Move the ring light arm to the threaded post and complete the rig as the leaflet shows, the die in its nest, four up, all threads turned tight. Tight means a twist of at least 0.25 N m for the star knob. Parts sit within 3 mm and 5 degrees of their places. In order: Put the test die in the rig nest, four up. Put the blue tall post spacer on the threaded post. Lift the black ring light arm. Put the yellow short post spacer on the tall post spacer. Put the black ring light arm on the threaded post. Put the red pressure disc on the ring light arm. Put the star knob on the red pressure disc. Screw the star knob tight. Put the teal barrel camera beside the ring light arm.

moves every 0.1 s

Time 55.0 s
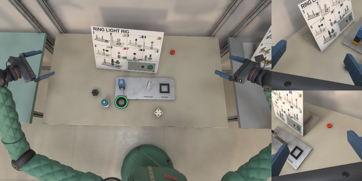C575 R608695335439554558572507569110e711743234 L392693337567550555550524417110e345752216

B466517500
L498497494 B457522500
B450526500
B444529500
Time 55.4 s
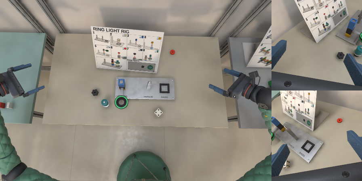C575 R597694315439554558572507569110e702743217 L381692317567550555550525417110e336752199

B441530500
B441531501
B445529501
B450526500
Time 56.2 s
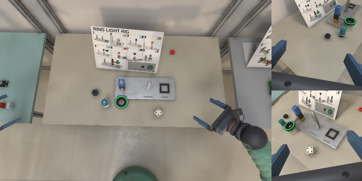C575 R577694280439554558572507569110e680744180 L360692282567550555550525417110e314751162

R502500500
hold
hold
hold
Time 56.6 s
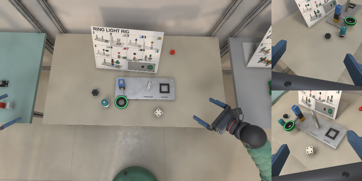C575 R577694281439554558572507569110e680743179 L361693283567550555550525417110e314752161

hold
hold
hold
hold
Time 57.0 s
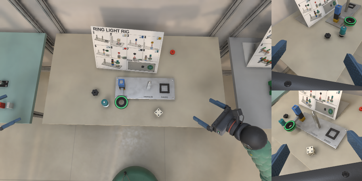C575 R577694281439554558572507569110e680743179 L360693282567550555550525417110e314752161

R500501499
R495505500500501499500e498501504
R490514503e497500505
R484523507499501498500e497499506
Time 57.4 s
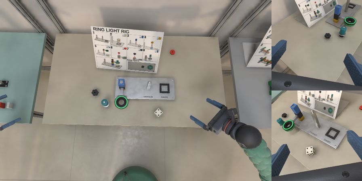C575 R574698282440555559573506568110e680743180 L360692282567550555550525417110e314752161

R480532509499502497500e497499507
R475539508499502497500e497498507
R473547506498502497500e496499507
R471550504499501496500e497497507
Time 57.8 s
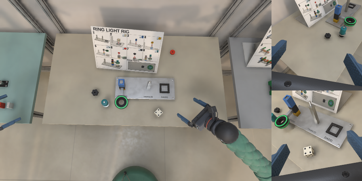C575 R563716286445559559575504566110e679742181 L360692283567550555550525417110e314752161

R471554501499501496500e497497507
R472557497499500497500e497499506
R474555494499499497500e497497506
R477553491499499497500e497497506
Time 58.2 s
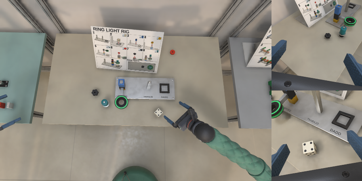C575 R551740285448563558575501566110e679740183 L360692282567550555550525417110e314752161

R480547488499499498500e498497505
R483542487499498498500e498498505
R487534488e497500505 L501498498
R491526489499499499500e498500504
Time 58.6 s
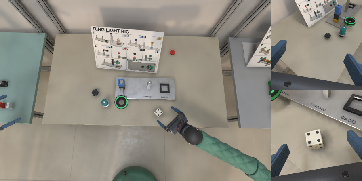C575 R544757280449565556574500567110e679738184 L360692282567550555550525417110e314752161

R495516492e497501504
R498507495e497501504
R500502498500499500500
hold
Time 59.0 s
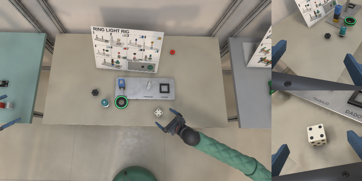C575 R543760279448565556573500568110e679738184 L360692282567550555550525417110e314752161

hold
hold
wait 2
R501497498
R501497497
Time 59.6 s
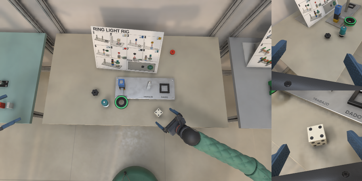C575 R543760279448565555573500568110e679738184 L360692282567550555550525417110e314752161

hold
hold
hold
R496507505500500500460
R491515510500500500460
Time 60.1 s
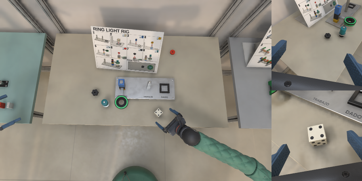C575 R542761279448565555573500568105e678739184 L360692282567550555550525417110e314752161

R487519513500500500461
R487519514
R488516512
R491513510
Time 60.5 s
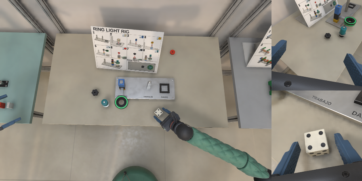C575 R537769286448565555573500568066e673744191 L360693283567550555550525417110e314752161

R495507505
hold
R501499499
R501499499500500500460
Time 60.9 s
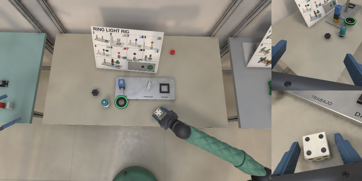C575 R535771287448565555573500568066e672746192 L360692282567550555550525417110e314751161

R501499499500500500460
R501499499500500500460e497499504
Re497499504
R501498499500500500460
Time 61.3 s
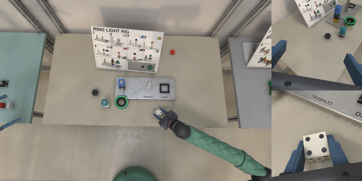C575 R535771287448565555573500568040e672745193 L360692282567550555550525417110e314752161

R501498499500500500490
R501496500500500500490
R501488502500501500490
R503479506500504500500
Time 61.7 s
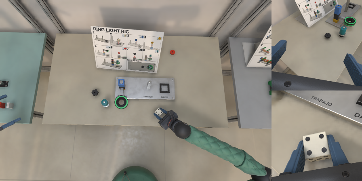C575 R535770288449566555573500568039e672744193 L360692282567550555550525417110e314752161

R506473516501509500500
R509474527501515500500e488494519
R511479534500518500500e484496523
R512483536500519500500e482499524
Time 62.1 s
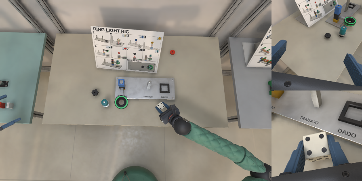C575 R538760298460566564585500553039e668742199 L360692282567550555550525417110e314752161

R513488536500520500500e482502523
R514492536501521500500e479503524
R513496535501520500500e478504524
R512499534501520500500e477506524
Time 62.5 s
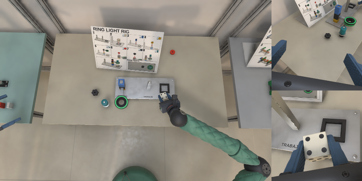C575 R544757313479565573596500528039e661742208 L360692282567550555550525417110e314751161

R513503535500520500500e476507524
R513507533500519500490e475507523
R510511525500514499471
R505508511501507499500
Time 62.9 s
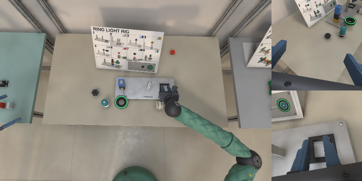C575 R548760327498566575600500503013e653744216 L360693283567550555550525417110e314751161

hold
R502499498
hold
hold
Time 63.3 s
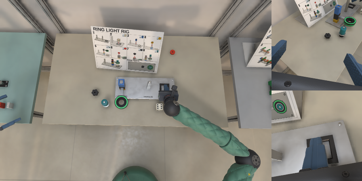C575 R549761327500565576600500501000e653745216 L360692282567550555550525417110e314751161

R500498497498496500540
R498498495496492500540
R498497492495487500540
R496497490493484499540
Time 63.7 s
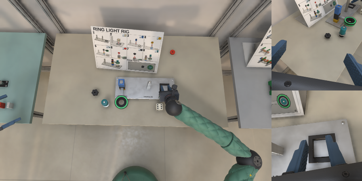C575 R548761326492569572599500511041e655743214 L360692282567550555550525417110e314751161

R496496489492482498525
R496496489492482498500
R497497489492482498500
R497497489492482497500
